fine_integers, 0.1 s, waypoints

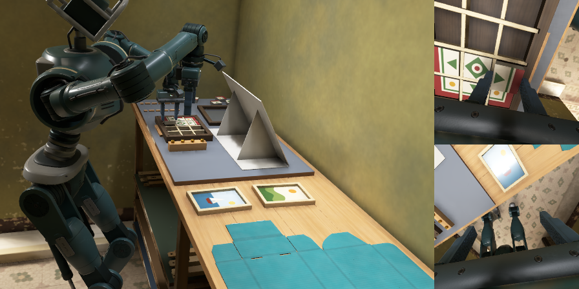R 398 -124 1175, 0 0 -100, 0 -100 0, 110. L 265 427 933, 0 0 -100, -93 -36 0, 47. Base. Camera 508 -1411 1590, -1 92 -38, 100 5 8
39779,-12443,117545,-31404,37,-9,11000,26481,42690,93349,25855,-17823,52,4717,0,0,0

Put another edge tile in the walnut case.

39781,-12448,117544,-31403,39,-9,11000,26471,42663,92518,25856,-17820,46,3748,-8,-6,1
